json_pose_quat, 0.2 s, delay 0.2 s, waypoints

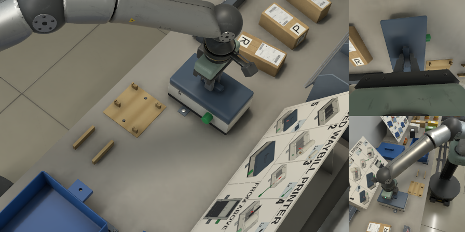R 579 -441 91, 0 -1 -100, -100 0 0, 15. Base. Camera -92 -783 1245, 41 27 -87, 62 -78 5
{"arm": {"position": [0.579, -0.441, 0.091], "rotation": [0.001, 0.706, -0.708, 0.003], "gripper": 0.015}, "base": [0.000, 0.000, 0.000]}

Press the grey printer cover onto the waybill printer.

{"arm": {"position": [0.579, -0.441, 0.094], "rotation": [0.003, 0.706, -0.708, 0.003], "gripper": 0.028}}
